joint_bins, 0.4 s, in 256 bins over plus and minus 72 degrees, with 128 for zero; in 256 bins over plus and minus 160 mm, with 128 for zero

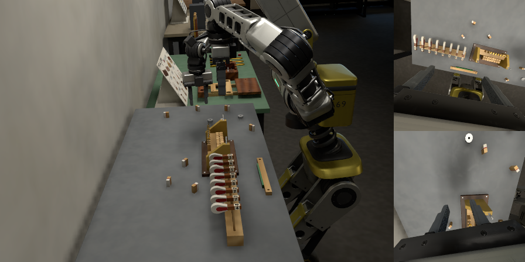R joints 126 52 -118 117 -70 82 -42, 381 -212 957, 0 0 -100, -98 -18 0, 48. L joints 152 41 -109 108 -40 100 -116, 303 158 1153, 0 0 -100, 0 -100 0, 110. Torso joints 339. Base. Camera 341 1230 1522, 3 -90 -43, -100 -1 -6

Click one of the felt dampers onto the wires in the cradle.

118 167 123 149 101 131 201 110 128 128 128 128 128 128 128 255 129 128 128 128
